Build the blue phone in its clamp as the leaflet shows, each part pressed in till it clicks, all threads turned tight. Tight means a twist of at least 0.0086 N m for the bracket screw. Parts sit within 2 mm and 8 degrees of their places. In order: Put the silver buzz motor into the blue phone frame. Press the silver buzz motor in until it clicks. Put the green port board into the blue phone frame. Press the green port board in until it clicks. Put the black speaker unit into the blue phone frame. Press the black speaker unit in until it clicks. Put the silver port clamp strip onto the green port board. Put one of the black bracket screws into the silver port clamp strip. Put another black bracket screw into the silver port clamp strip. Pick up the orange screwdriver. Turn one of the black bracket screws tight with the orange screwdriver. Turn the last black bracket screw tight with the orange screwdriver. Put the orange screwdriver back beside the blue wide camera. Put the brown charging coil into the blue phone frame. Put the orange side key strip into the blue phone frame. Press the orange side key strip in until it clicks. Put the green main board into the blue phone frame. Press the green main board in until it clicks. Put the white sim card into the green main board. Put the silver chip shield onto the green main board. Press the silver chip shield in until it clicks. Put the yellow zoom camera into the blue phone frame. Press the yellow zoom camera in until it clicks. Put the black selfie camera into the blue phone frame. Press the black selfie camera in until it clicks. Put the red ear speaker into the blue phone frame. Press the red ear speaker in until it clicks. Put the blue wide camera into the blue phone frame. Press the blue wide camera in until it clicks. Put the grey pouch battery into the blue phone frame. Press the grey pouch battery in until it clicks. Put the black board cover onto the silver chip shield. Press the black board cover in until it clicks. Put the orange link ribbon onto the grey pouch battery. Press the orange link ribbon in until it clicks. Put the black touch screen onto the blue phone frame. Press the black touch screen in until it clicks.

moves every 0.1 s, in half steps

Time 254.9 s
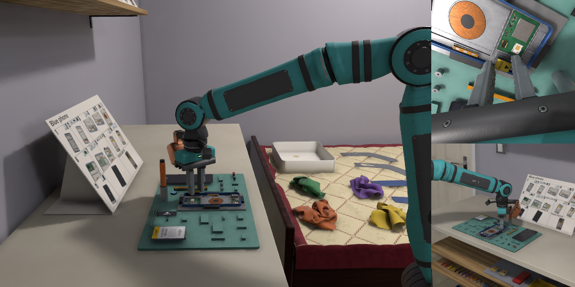C517 R485611499500600500421500439023

hold
R501500498500500500506
hold
hold
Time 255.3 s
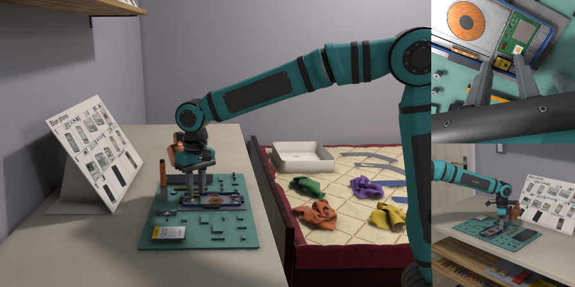C517 R485612499500600500421500439029

hold
R503498500502500501497
hold
R501498498500500500497
hold
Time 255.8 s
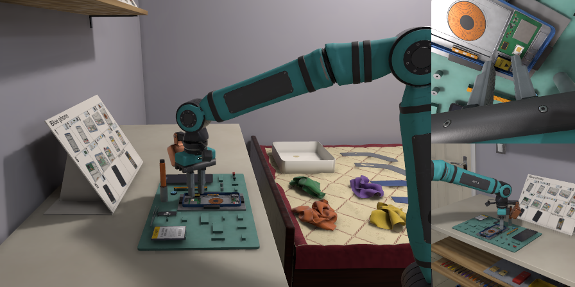C517 R485612499500600500421500439023

R501498498500500500497
hold
R503496500500500500497
hold
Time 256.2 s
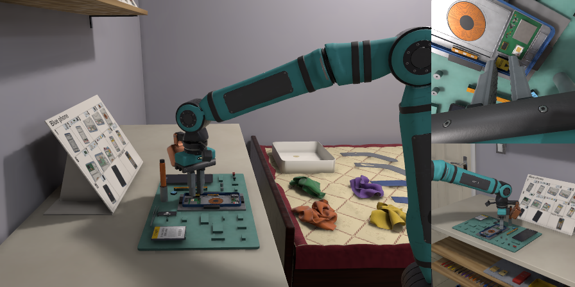C517 R485612499500600500421500439017

R500498500500500500497
R501498498
R501498498502500501497
hold
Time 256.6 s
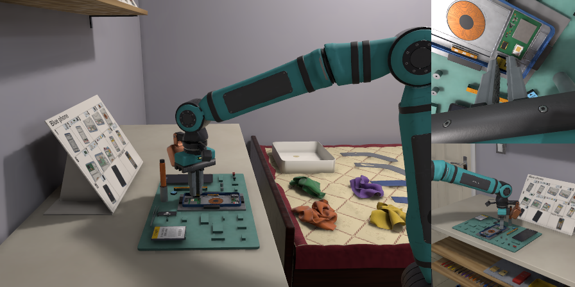C517 R485612499500600500421500439011

R501498498500500500497
hold
R501498498500500500497
hold
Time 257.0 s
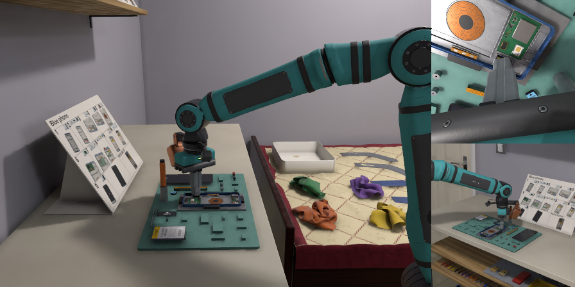C517 R485612499500600500421500439000

R503496500500506500500
R501496498500536500500
R501496498500570500500
R501498498500596500500
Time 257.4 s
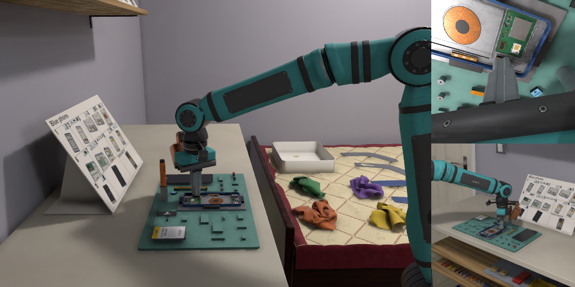C517 R485612499500600500414500448000

R503498499500598500500
R503498497500570500500
R503498494500536500500
R502500494
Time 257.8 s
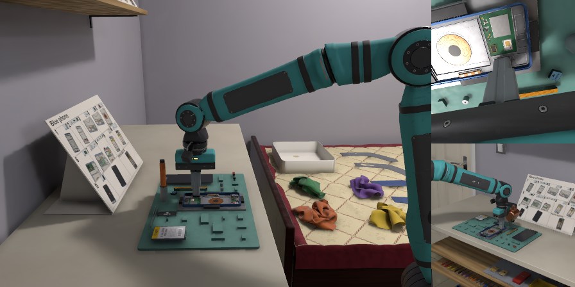C517 R485612499500600500400500498000

R500504496
R500508498
R500510498
R502512498
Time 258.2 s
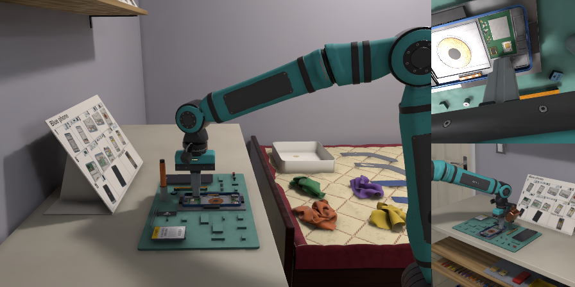C517 R485612498500600500400500499000

R502516498
hold
hold
R502502498
R502490498
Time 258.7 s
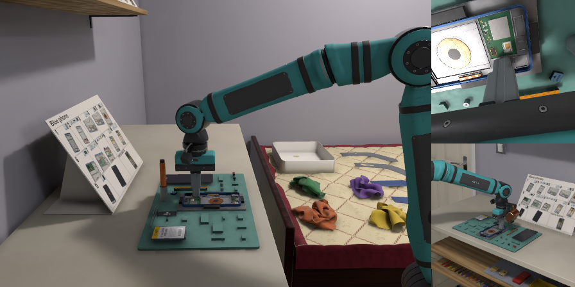C517 R485613498500600500400500499000

R502482498
R504476500500502502500
R514478512500516502500
R528484530500536500516
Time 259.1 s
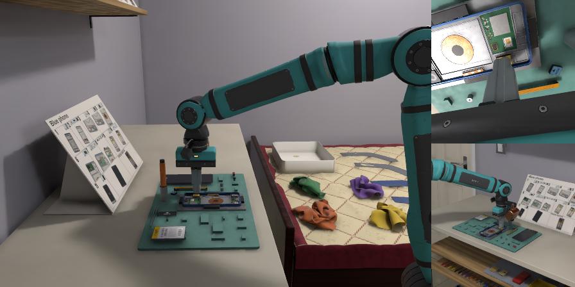C517 R485610499500600500400500502000

R545488551500564500500
R560490570500586500500
R569490579500598500500
R573492581500602500500
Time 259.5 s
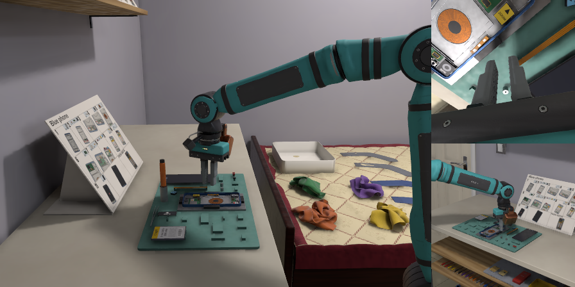C517 R496608511499600500415500552016

R573496582500602500500
R572496581500602500500
R572498583500604500500
R570502581500600497500
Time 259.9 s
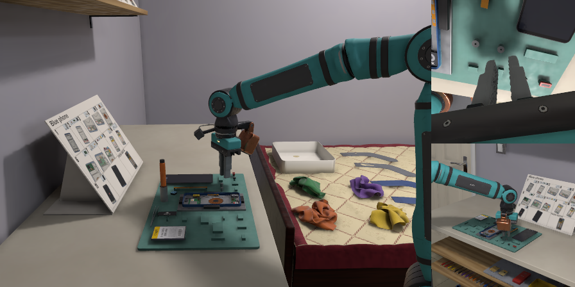C517 R508608526499600500462500592016

R561504569501586498500
R547502551501566498500
R529500530502538498500
hold
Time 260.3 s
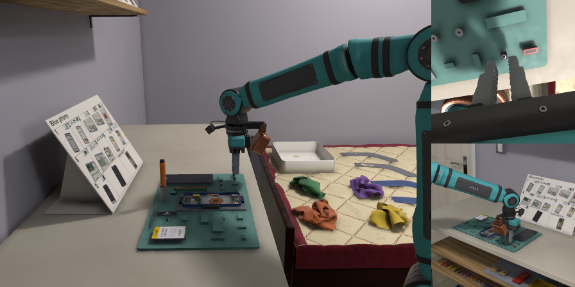C517 R516609534500600500498500600016

R504498502500504500500
hold
R502498498500500500500
hold
R502508498
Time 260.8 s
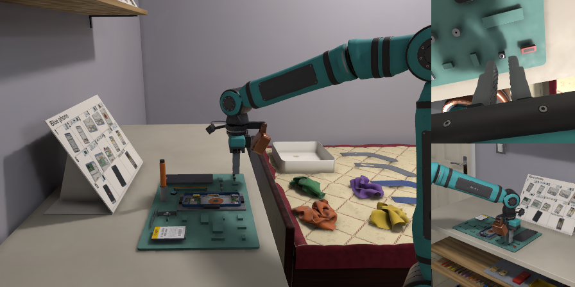C517 R516609535500600500499500600016

R502518498
R502524498
R502522498
hold
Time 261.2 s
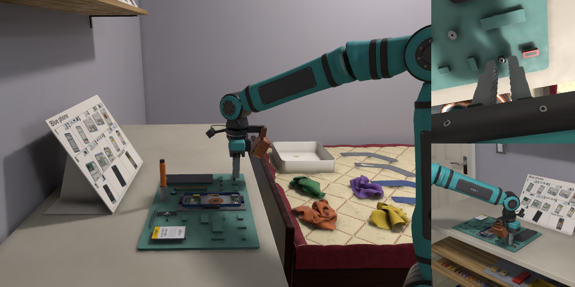C517 R516613535500600500499500600016

hold
R500498498
R500498498500500500497
hold
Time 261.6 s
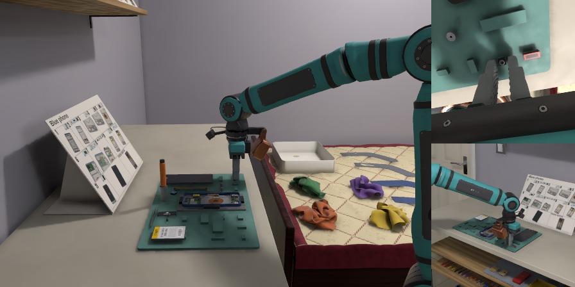C517 R516614535500600500499500600013

hold
R502496498500500500497
hold
R502496498500500500497
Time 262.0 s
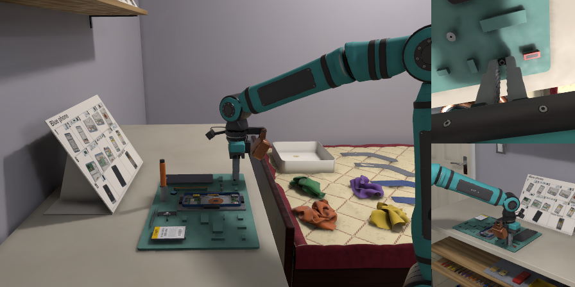C517 R516614535500600500499500600007

hold
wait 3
R502490498
R502484498
R502476498
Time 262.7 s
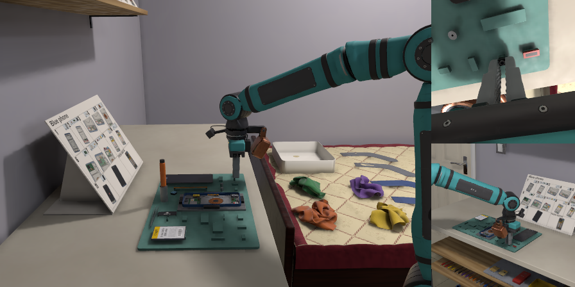C517 R516612535500600500499500600008

R498478496
R486482484
R470486466
R449490439
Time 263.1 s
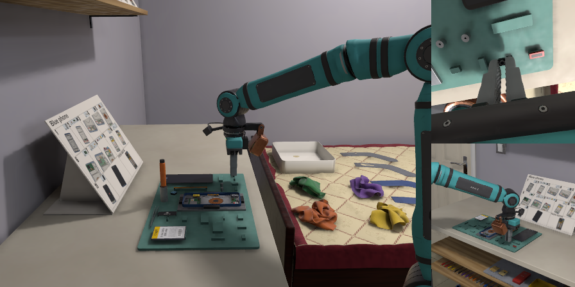C517 R513609531500600500499500600008

R433490419
R423492407
R419492405
R419494405
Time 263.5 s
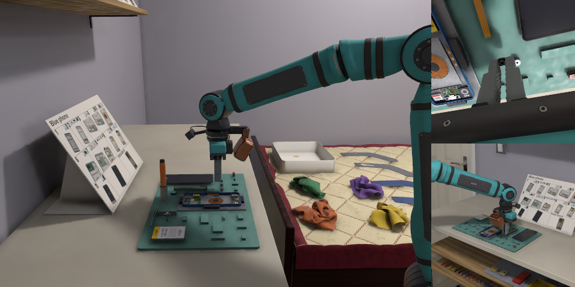C517 R499608516501600500499500600008

R417496405500500502500
R419500403
R421502405
R433502419
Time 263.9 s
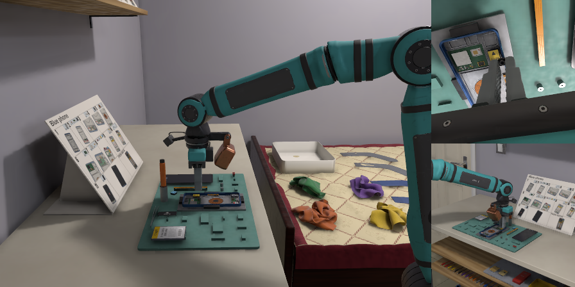C517 R485609500500600501499499600008

R447502437
R468502464
hold
hold
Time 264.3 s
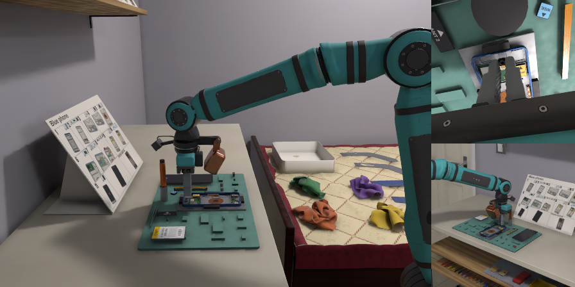C517 R479609494500600501499499600008

hold
R502508500
R502516500
R500520500
R500514498
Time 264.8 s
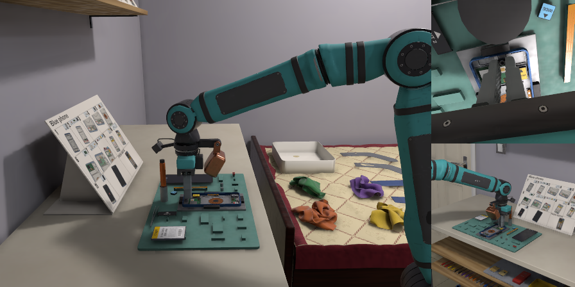C517 R479611494500600500499500600008

hold
R502502498500500500504
hold
R502498500
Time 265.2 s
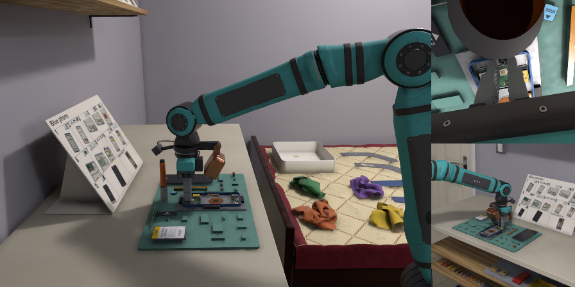C517 R479613493500600500499500600012

R502492500
R502486500
hold
hold
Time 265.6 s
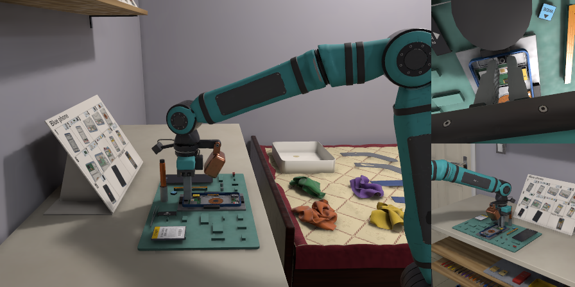C517 R479612494500600500499500600012

R502496498
R502496498500500500497
hold
R500498498500500500497
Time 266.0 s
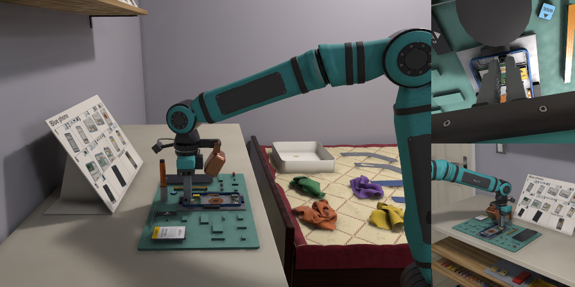C517 R479611494500600500499500600008

hold
hold
hold
R502498500
R502502500
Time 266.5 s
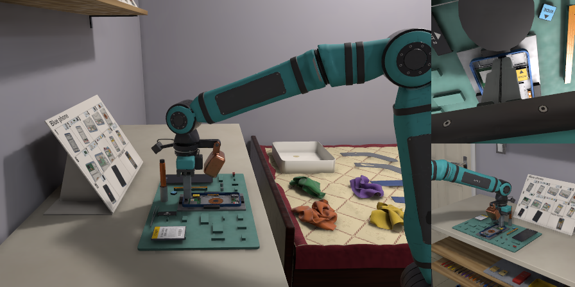C517 R479612494500600500499500600000

R504506500
R504510498
R502510498
R502514498
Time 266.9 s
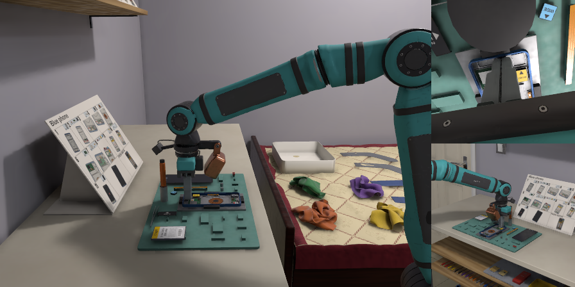C517 R479613494500600500499500600000

R502514498
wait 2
R504500498
R504488498
R504480498
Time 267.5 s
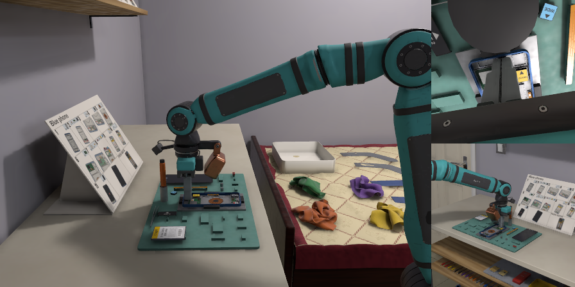C517 R479612494500600500499500600000

R504474502
R512480516
R526486534500500500527
R543490558
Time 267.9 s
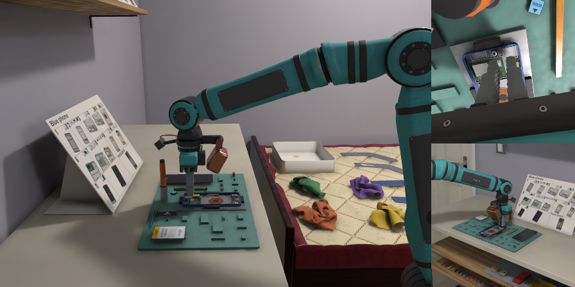C517 R482609497500600500499500600021

R557490579
R565490591
R567492595
R569494595
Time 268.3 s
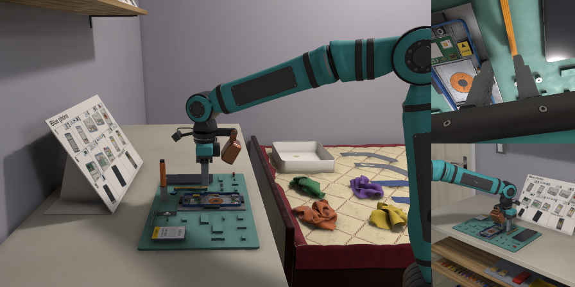C517 R491608511500600500499500600027

R569496595
R569496595
R569498595
R569500595
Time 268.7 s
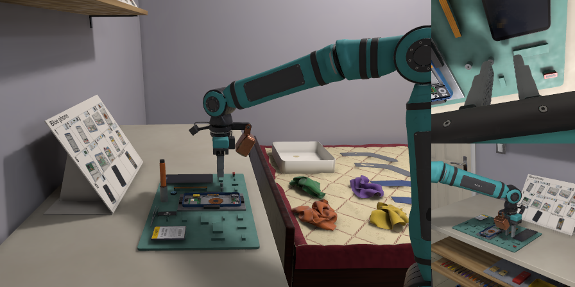C517 R504608530500600499499501600027

R567502593
R557502579
R543502561
R526500534
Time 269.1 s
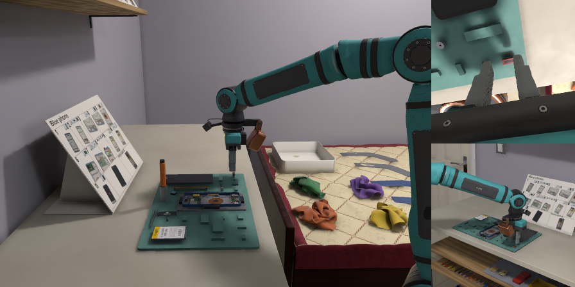C517 R514609543500600499499501600027

hold
hold
hold
R502508498
R502520496
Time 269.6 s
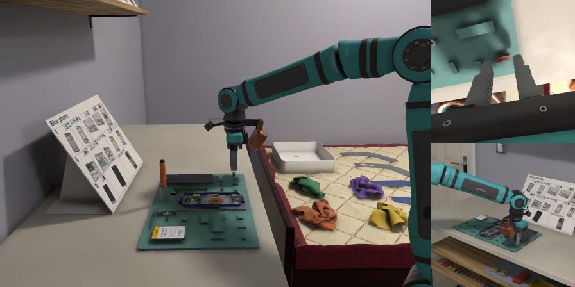C517 R514609544500600500499500600027

R502526496
R502522498
hold
hold
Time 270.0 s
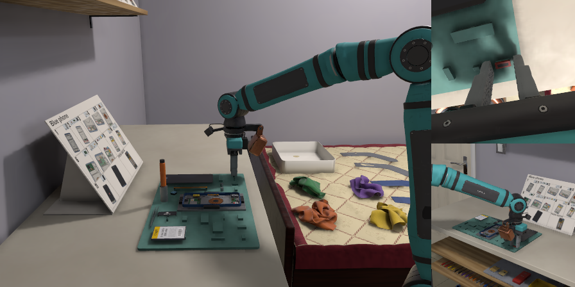C517 R514613544500600500499500600027

R502498498
R502498498500500500490
hold
hold
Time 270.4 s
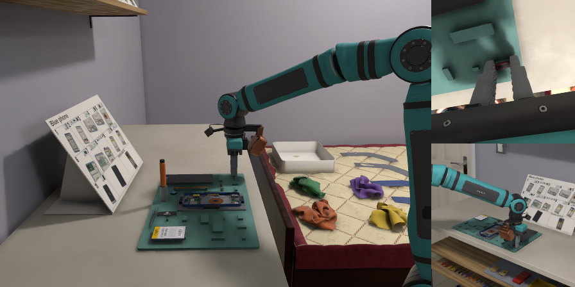C517 R515614544500600500499500600019

hold
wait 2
R502488498
R502480498
R502476498
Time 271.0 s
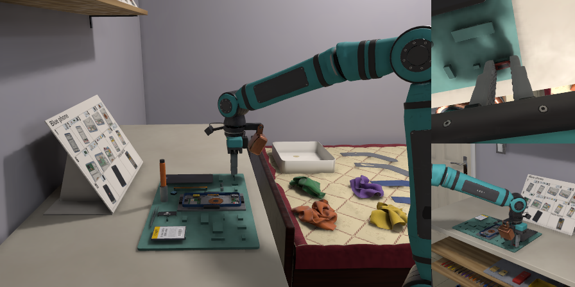C517 R515612544500600500499500600019

R498476494
R488482480
R476488460
R459492432
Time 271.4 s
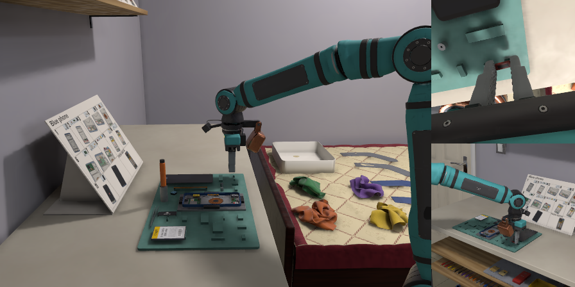C517 R513609541500600500499500600019

R445492411
R435492395
R433492391
R431494391
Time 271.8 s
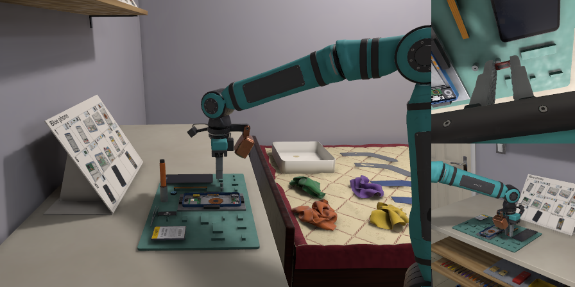C517 R501608523501600500499500600019

R431496391
R431498393
R431500391
R431500391
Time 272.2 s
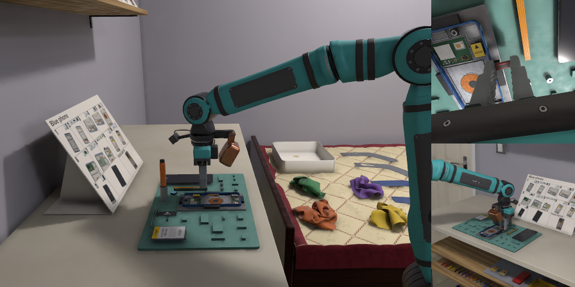C517 R490608506501600500499500600019

R433502393
R445502409
R457502432
R474500460
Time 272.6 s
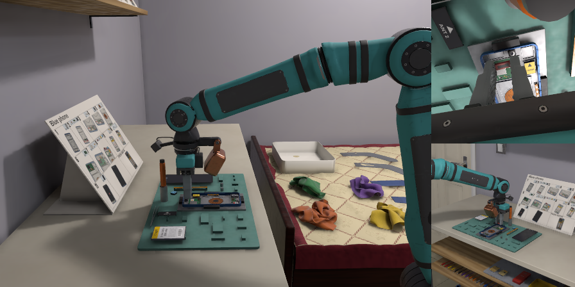C517 R479609489501600501499499600019

hold
hold
hold
R502504500
R502508500
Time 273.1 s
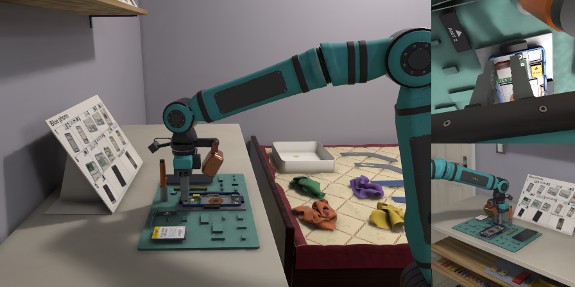C517 R478609488500600500499500600019

R502512500
R502510500
hold
R502500498500500500503
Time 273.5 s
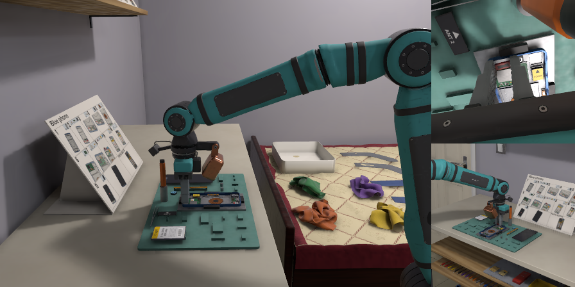C517 R478612488500600500499500600019

hold
R502498498500500500477
hold
hold
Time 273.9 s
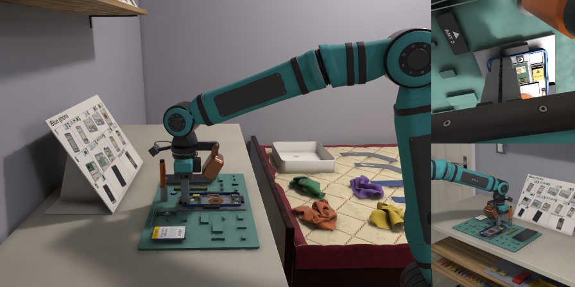C517 R478612488500600500499500600000

hold
hold
R506496498
R510498498
R512502498
